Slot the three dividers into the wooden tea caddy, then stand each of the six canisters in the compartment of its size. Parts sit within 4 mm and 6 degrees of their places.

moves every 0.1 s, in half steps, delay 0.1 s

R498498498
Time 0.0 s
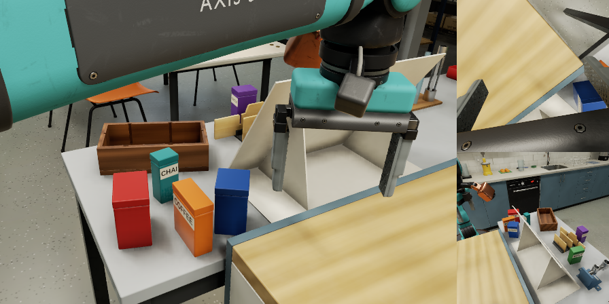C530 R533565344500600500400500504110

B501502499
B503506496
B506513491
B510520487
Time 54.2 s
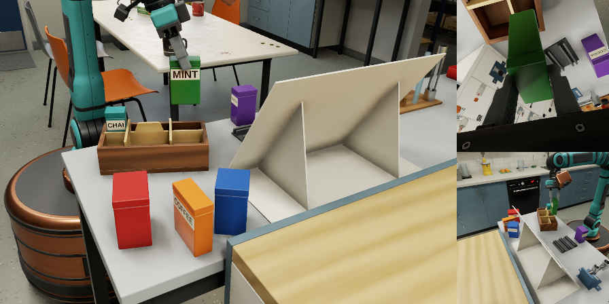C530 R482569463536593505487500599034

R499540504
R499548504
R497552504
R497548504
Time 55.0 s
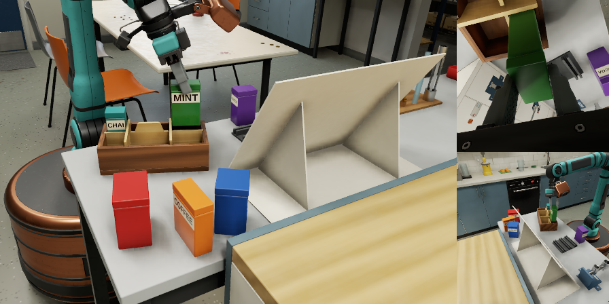C530 R482583463536593505486500599034

R498548502
R498552502
R498552502
R499548504
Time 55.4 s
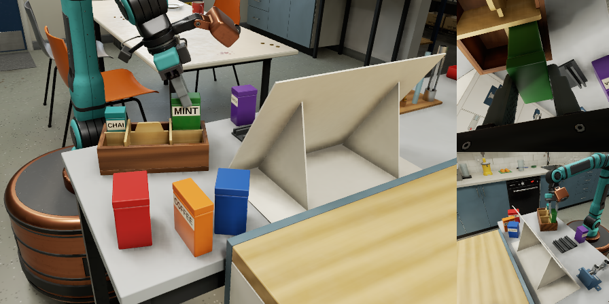C530 R482591463536593505486500599034

R499536504
R499524504500498500500
hold
hold
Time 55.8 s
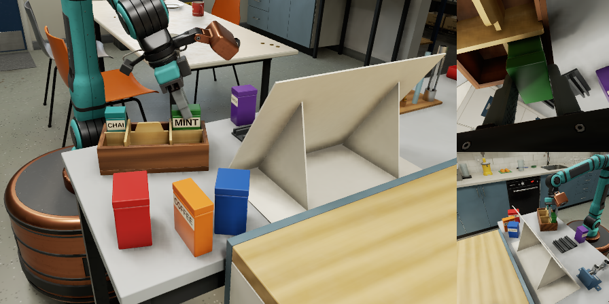C530 R482597463536593506486500599034

hold
R498500502500500500512
hold
hold
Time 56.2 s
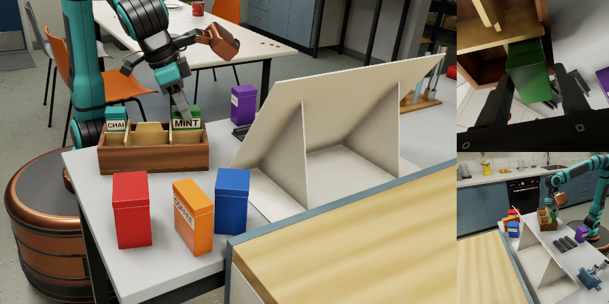C530 R482598463536593506485499599046

hold
R498494502
R494480501
R488462498
R482442486
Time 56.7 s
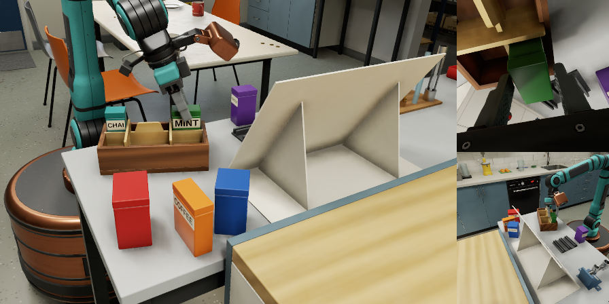C530 R482597463536593506485499599046

R484432466500502500500
R499442434501504496500
R515458403501508494511
R530476381500512490500
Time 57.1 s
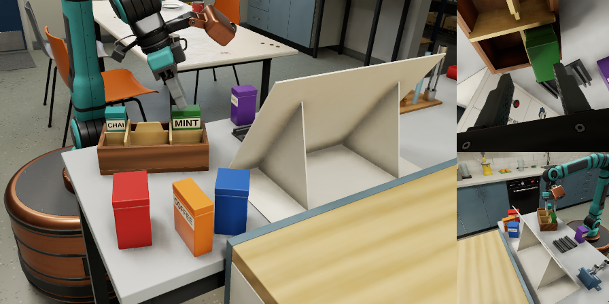C530 R480587457537593506487499599047

R535486372500514490512
R540490371498514487500
R540492371498514487510
R542496370498516487500
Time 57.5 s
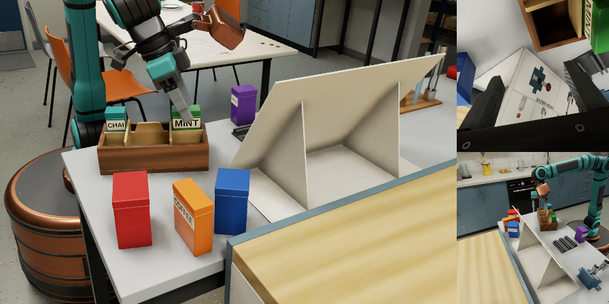C530 R486585436542591503494499600077

R544498370498516487511
R544500370498516487500
R545502374498514487500
R544506382498512489500
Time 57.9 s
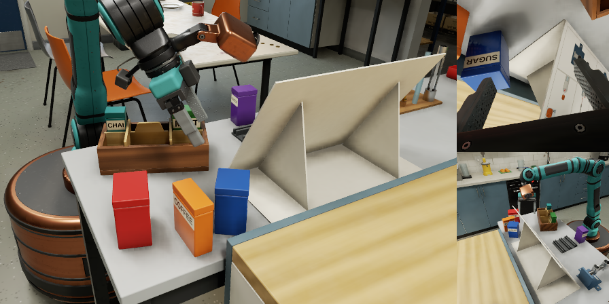C530 R493585415548588500502499600089

R543510396498510491500
R536516421
R529518447
R518512471
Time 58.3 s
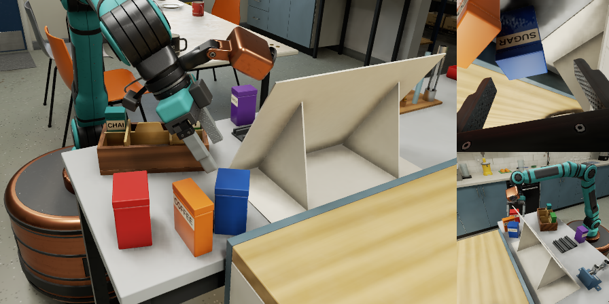C530 R500587399551586497507499600089

hold
hold
R500498502
hold
hold
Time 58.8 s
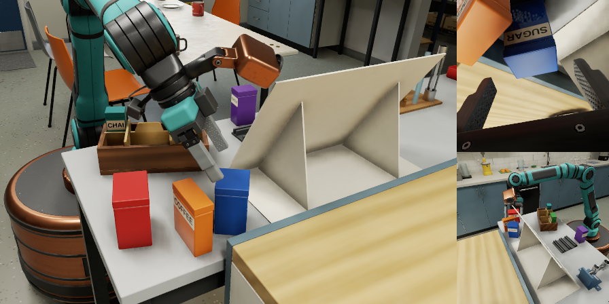C530 R502589396552586496508500600089

R508510502
R516524501
R526542501
R533552500
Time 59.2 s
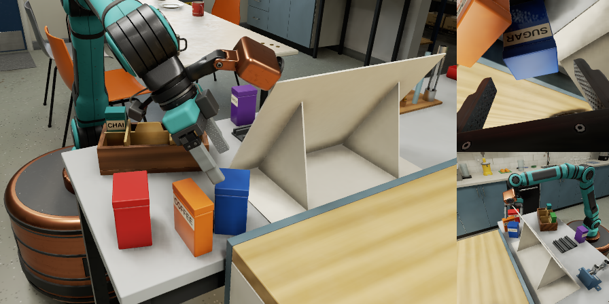C530 R503590396552586496508500600089

R531548500
R524540501
R516526501
R508514502498500502460
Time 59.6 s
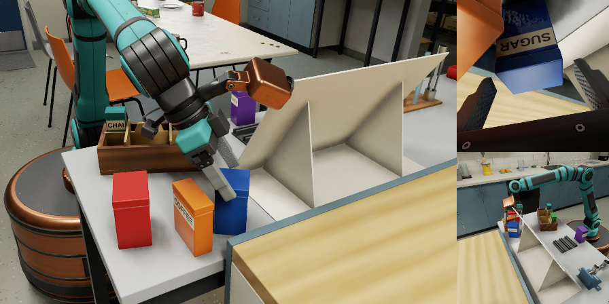C530 R508598396553585496508499600089

R502506502497500504460
R500502502497500504460
hold
hold
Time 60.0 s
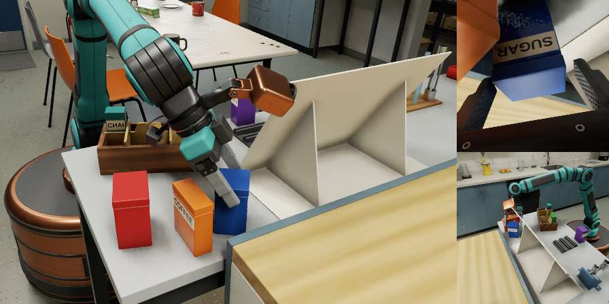C530 R509600396553585496508500600089

R499496504500500500500
R497496504500500500460
R497496504500500500460
R498496502500500500490
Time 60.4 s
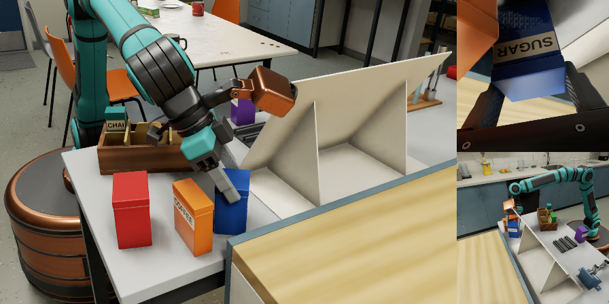C530 R509601396552585496508500600065

R498496502500500500490
R500492502500500500490
R498478500
R498456498
R498424491
R498396491
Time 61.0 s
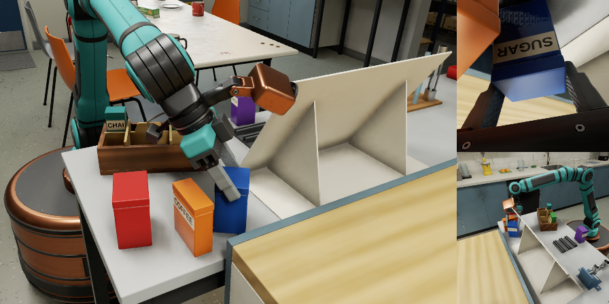C530 R509599396552585496508500600065

R495374497500506500500
R492362511500516500500
R484360531500534500500
R478366551498550500500
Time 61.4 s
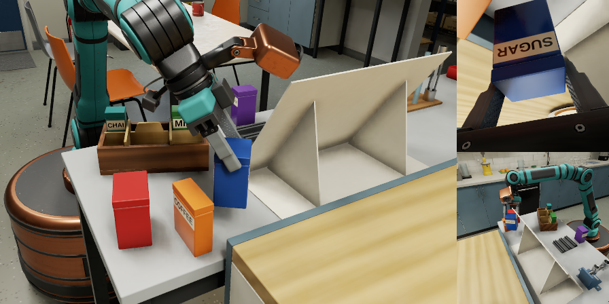C530 R508582395552585495510500599065

R469378565498564500500
R462392576498570500500
R454410587498574500500
R448426596500574500500
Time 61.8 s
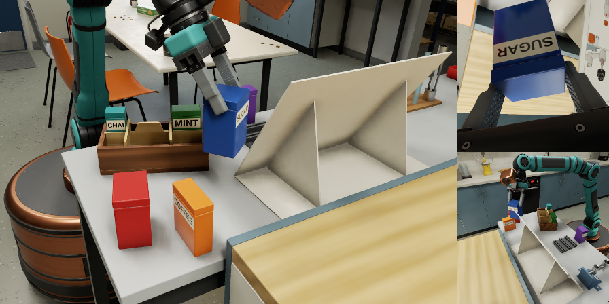C530 R504562403548585479540500592065

R446442606500576500500
R443456613500576500500
R444474617498576500500
R445492622498574500500
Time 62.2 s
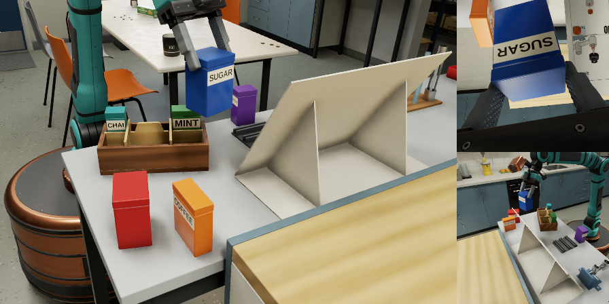C530 R496552418536585462574499568065

R448518620500574500500
R453542615500570500500
R460566600502558500500
R467580583500544502500
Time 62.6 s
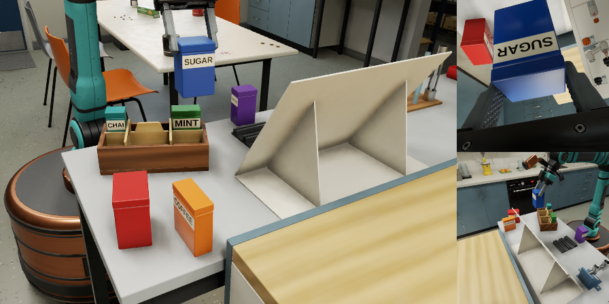C530 R488554437518585451594499533065

R479576557
R487564536
R495538517502504500500
hold
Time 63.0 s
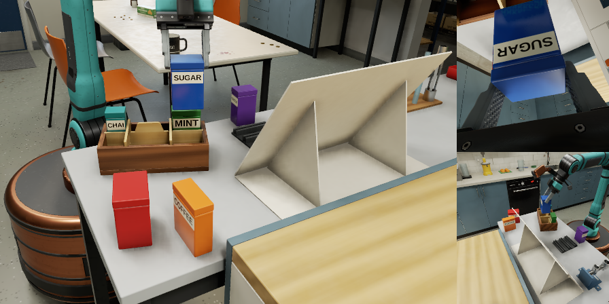C530 R483566447507585448599500514065

hold
hold
hold
R498506502
R498518500
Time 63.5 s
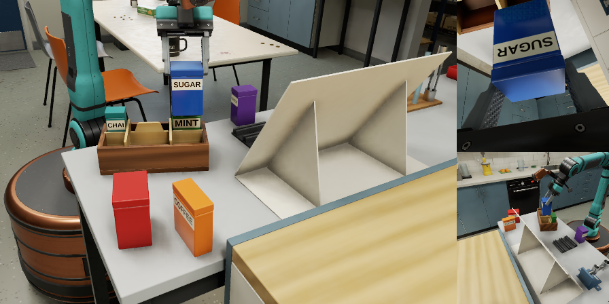C530 R483569448507586449599500514065

R498534500
R500546500
R500550502
R499550504
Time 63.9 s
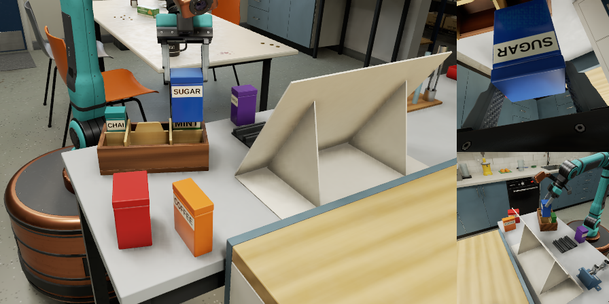C530 R483573448507586449599500514065

R499544504
R499542504
R499540504
R499542504
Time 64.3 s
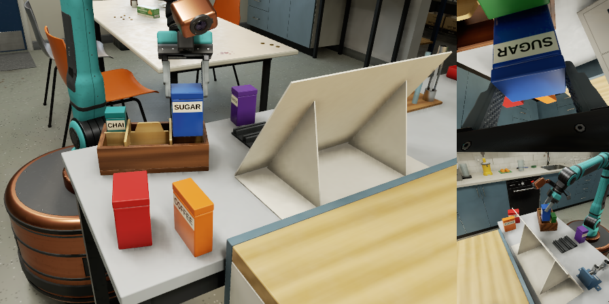C530 R483581448507585449599500514065

R497546504498500500500
R497550504
R497552504
R499550504
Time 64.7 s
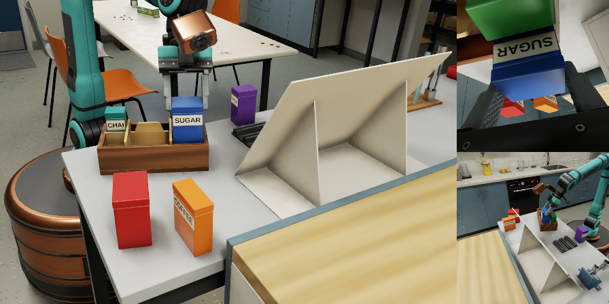C530 R483589448507585448599500514065

R500542502
R500530502
hold
R499504504
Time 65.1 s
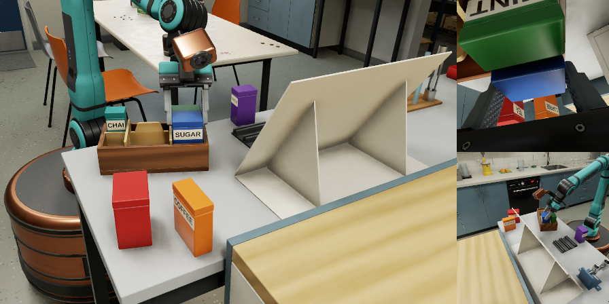C530 R483597448507585448599500514065

hold
hold
R500500502500502500512
hold
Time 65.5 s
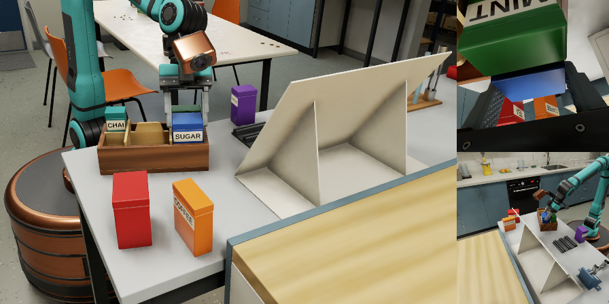C530 R483597448507585448599500514065

hold
hold
R496488507
R496472518
R494450519
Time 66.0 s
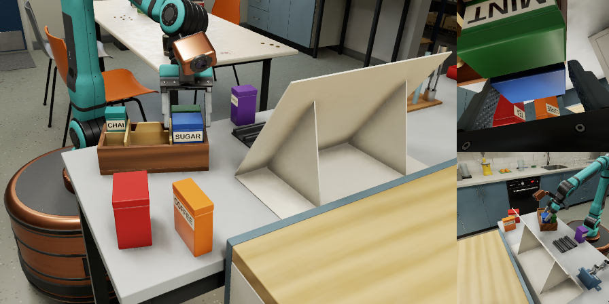C530 R483598448507585448599500513077

R496430507500498500500
R498432471502492500500
R503448423506486501500
R509468383510478502495
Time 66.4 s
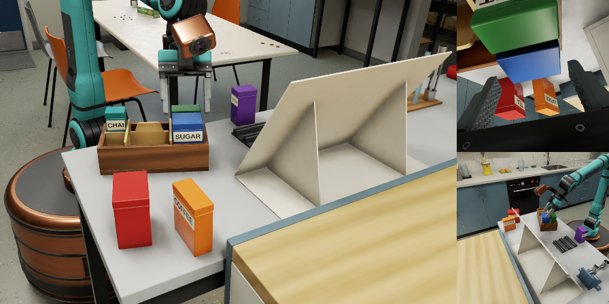C530 R483589449507585448599500514077

R511482362512474502500
R510490355512470502491
R508492355512468502500
R510496355510468502496
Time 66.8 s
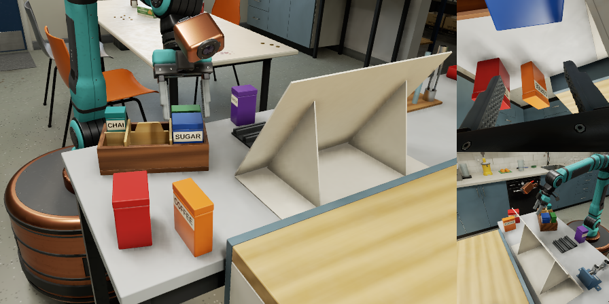C530 R485585429512588455596501527068

R510498355509468504500
R512504360509472504496
R510508365507476504500
R510514386506484501500
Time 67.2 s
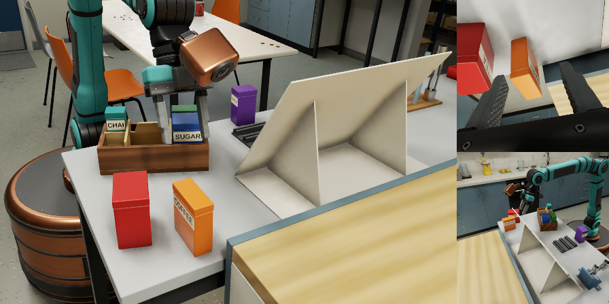C530 R487585406517591463590500543060

R507518412502490500500
R507516444
hold
R500502490
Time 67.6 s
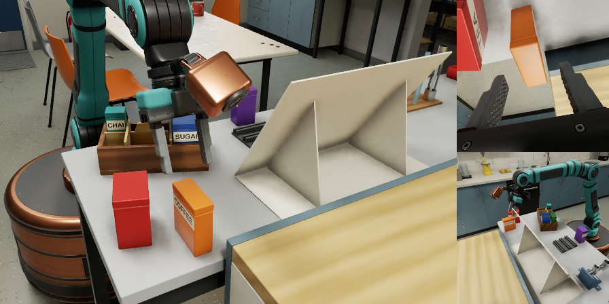C530 R489588390519592467586500550060

hold
hold
hold
R502510498
R505524493
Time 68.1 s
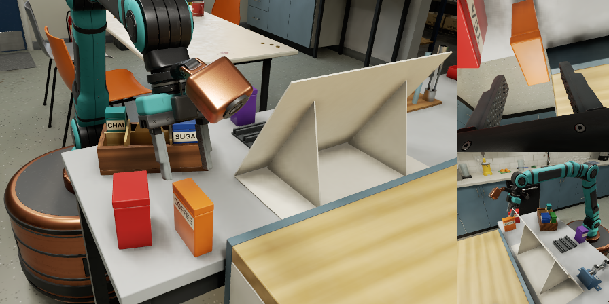C530 R489589388519592467586500550060

R509542485
R510552482
R509550484500500502500
R507540487
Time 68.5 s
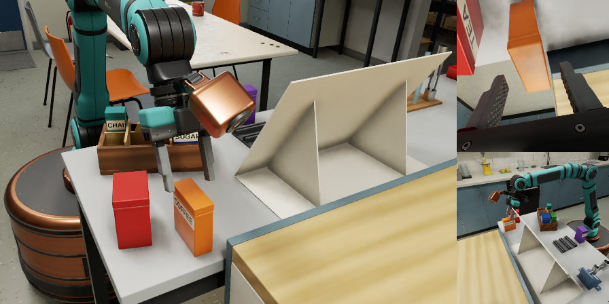C530 R490595386519592467587500550060

R504522493
R500510498500500500500
hold
R500498502500500500460
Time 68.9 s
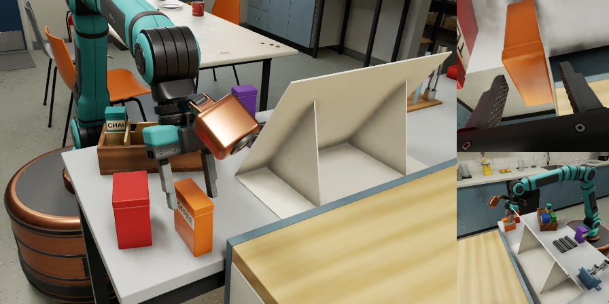C530 R491600384519592467586501550060

R500496502500500500460
R500496502500500500460
R500496502500500500465
R499494504
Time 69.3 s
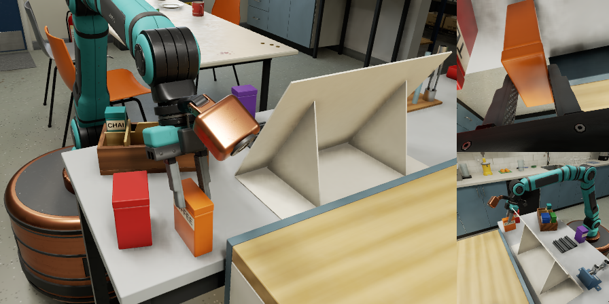C530 R491600384519593467586501550034

R499480504
R497462504
R494432511
R490412520
R483398546500492500500
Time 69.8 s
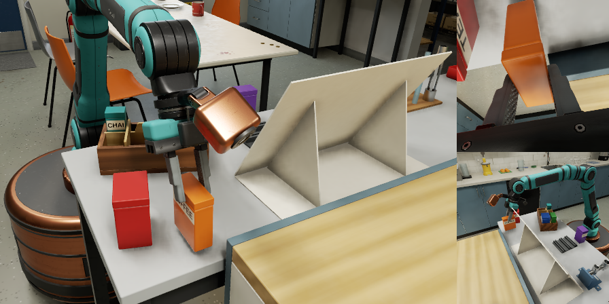C530 R491596384519593467586501550034

R476396569500482498500
R471404586500470498500
R468418591500460498500
R470432592500454500500
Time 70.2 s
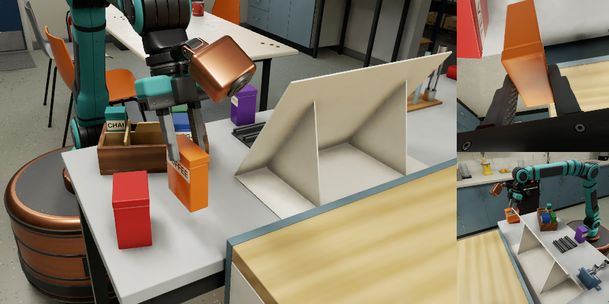C530 R488581393521593469583500556034

R470444590500452500500
R470450590500452500500
R468452591500452500500
R468454591500452500500
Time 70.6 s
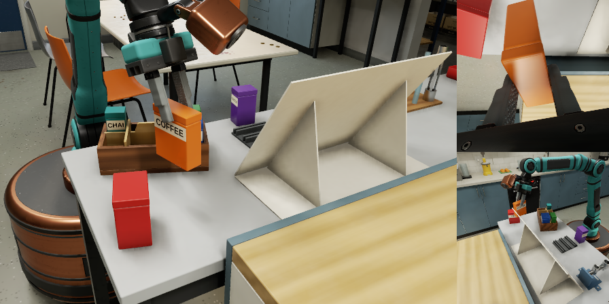C530 R483572406529592475566500576034

R465456593500452500500
R465460593502452498500
R463462595502452498500
R463464595502450500500
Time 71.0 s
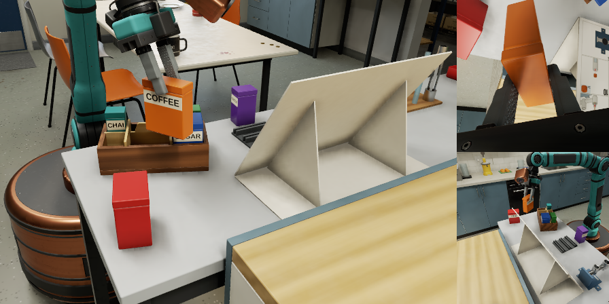C530 R478565421534592483543501590034

R463466595500450500500
R463470597500452500500
R460476598500452500500
R457488606502454500500
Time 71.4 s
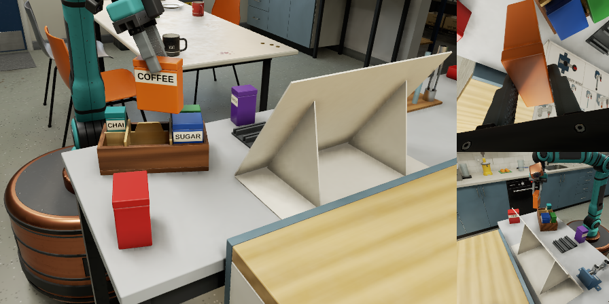C530 R472560435538592493517501599034

R456504610502454500500
R457524606502464500500
R461540592502474500500
R472548568
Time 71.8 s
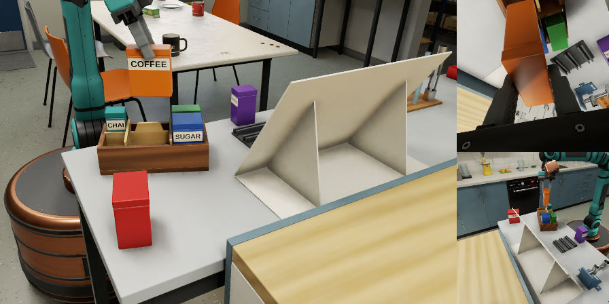C530 R465560452538592503492500600034

R484546542
R492532521
hold
R497502505
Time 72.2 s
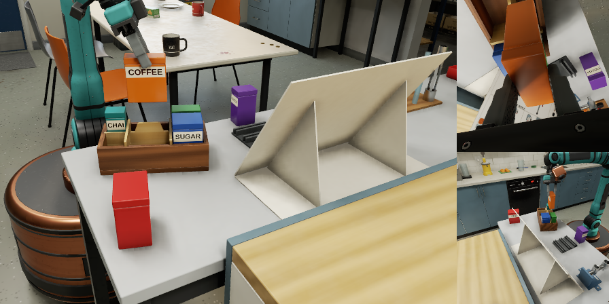C530 R462568460538592506487500599034

hold
hold
hold
R500506502
R500518502
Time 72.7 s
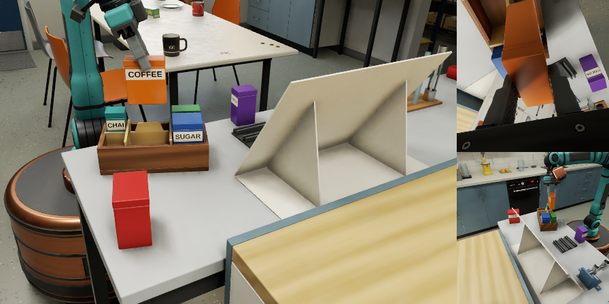C530 R462568460538592506487500599034

R500534502
R500546502
R500550502
R497550504
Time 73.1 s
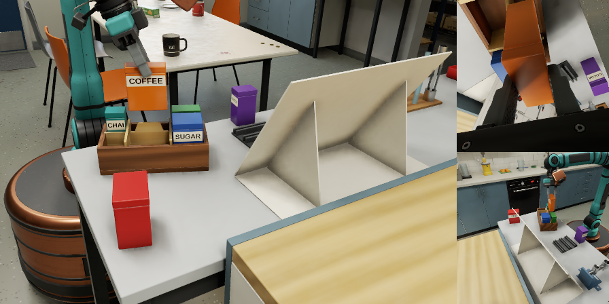C530 R462573460538592506487500599034

R498544502
R497542504
R499540504
R499542504
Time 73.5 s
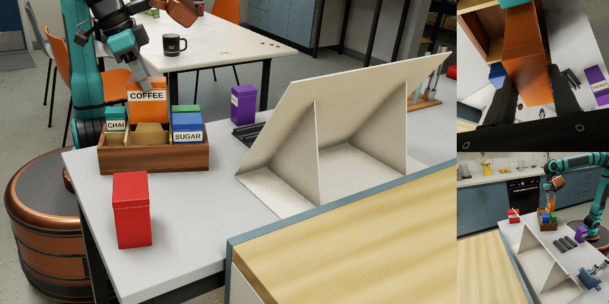C530 R462581460538592506487500599034

R499546506
R499550506498500502500
R499554506
R499550506
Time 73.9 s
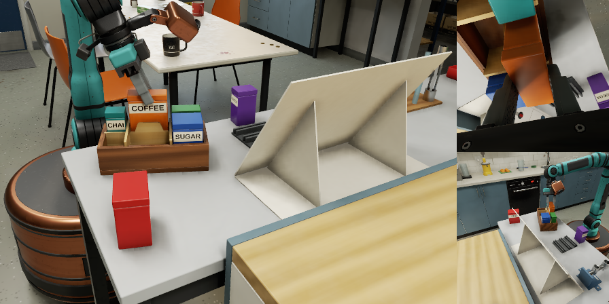C530 R462589461538592505487500599034

R497542504
R497530504
hold
R499506504
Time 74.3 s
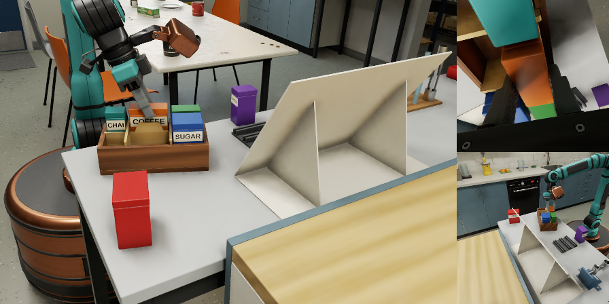C530 R462597461537593504487501599034

hold
hold
R499498504502500500512
hold
hold
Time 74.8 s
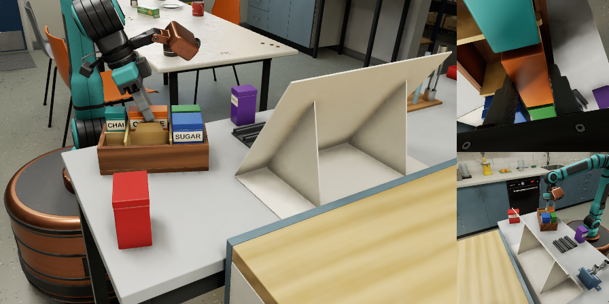C530 R462597461537593504487501599035

hold
R496488501
R490474500
R489452506
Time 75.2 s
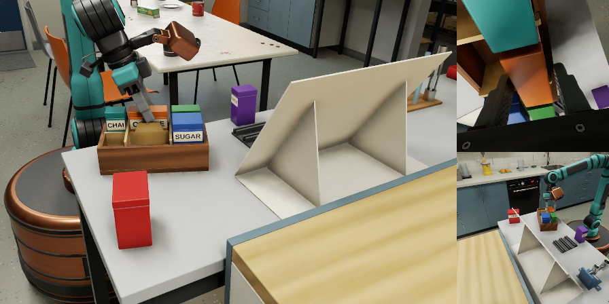C530 R461597461537593505486500599046

R493434515
R517432536500496500500
R552446557500492500500
R583466576500486502505
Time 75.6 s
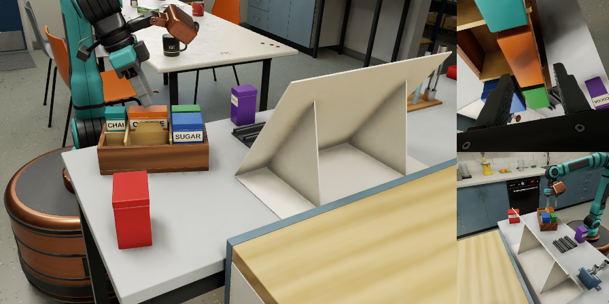C530 R462588463537593505486500599046

R599482585500482502500
R605488588499480504506
R607492588499480504500
R607494587499480504505
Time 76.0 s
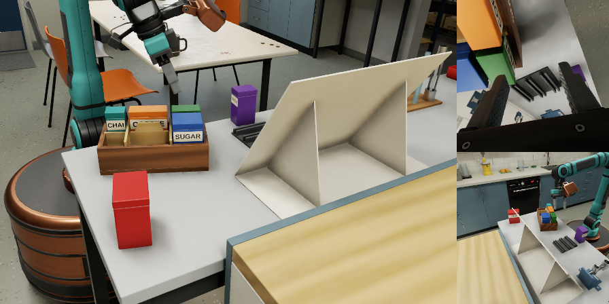C530 R477585476535593508477500597057

R609496587500480502500
R609498587500480502505
R609500587500480502500
R604504584500482502500
